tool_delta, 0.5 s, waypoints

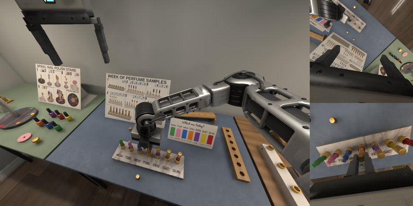R -31 443 226, -1 100 1, 97 1 -23, 15. L -190 85 280, 0 100 0, -99 0 -16, 110. Base. Camera 548, 0 64 77, 100 0 0

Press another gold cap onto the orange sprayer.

R500501493499500500485 L499500501500500500500 B500500500
